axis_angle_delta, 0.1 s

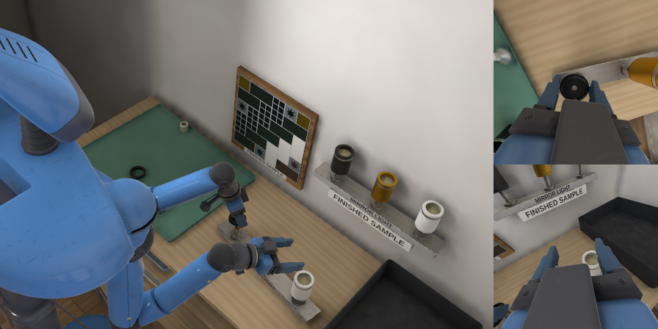R 468 -427 232, 83 -45 -32, -48 -88 0, 72. L 532 -171 113, 26 -15 -96, -51 -86 0, 57. Base. Camera -364 -881 1573, 54 42 -73, 68 -73 8

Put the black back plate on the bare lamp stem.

left position: -0.4 -0.8 -0.7; rotation: -0.98 0.22 -0.01 0.1; gripper: 4.2
base: 0.0 0.0 0.0
